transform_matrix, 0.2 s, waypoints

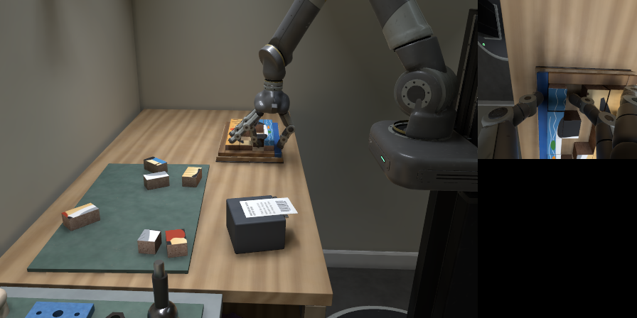R 426 -295 58, 4 0 -100, 100 0 4, 47, tips 0 -39 176, 30 121 161, 0 32 179, -30 123 159. Base. Camera 457 1046 527, 5 -93 -37, -100 -5 0
matrix: 0.001 0.999 0.041 0.426 1.000 -0.001 -0.003 -0.295 -0.002 0.041 -0.999 0.058; gripper: 0.047; thumb: 0.000 -0.039 0.176; index: 0.030 0.121 0.161; middle: 0.000 0.032 0.179; ring: -0.030 0.123 0.159
base: 0.000 0.000 0.000

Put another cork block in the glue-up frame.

matrix: 0.003 0.999 0.044 0.426 1.000 -0.003 0.001 -0.295 0.002 0.044 -0.999 0.094; gripper: 0.044; thumb: 0.000 -0.035 0.176; index: 0.030 0.126 0.156; middle: 0.000 0.032 0.178; ring: -0.030 0.126 0.156
base: 0.000 0.000 -0.001
